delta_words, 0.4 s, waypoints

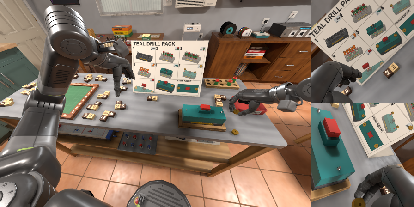R 352 376 292, 1 100 1, -53 0 85, 16, tips 15 32 124, 24 63 125, 6 62 125, -10 43 56, -22 42 51. L -130 247 341, 0 100 -1, -31 -1 -95, 96, tips 15 12 123, 21 -106 124, 4 -106 125, -13 -107 122, -28 -104 102. Base. Head 18 40. Camera 415, -3 73 68, 100 4 0

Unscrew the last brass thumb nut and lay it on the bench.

R right 8 down 45 near 1 cw 10 close 15t501514496i499493498m500492497r500500500l500500500 L right 0t500500500i500500500m500500500 B500500500
